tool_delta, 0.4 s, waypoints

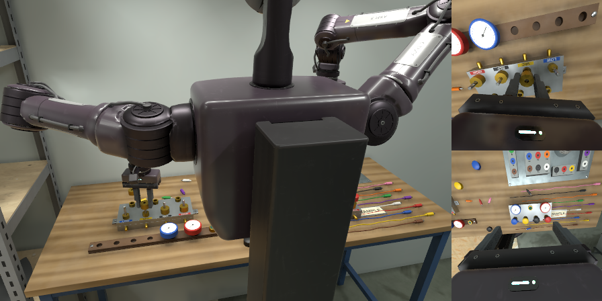R 318 329 971, 0 100 0, 98 0 21, 110. L -263 592 849, 0 100 0, -100 0 5, 29. Base. Camera 673, 0 42 91, 100 -1 0

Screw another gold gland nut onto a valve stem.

R500501500 L501500520500500501494 B500500500
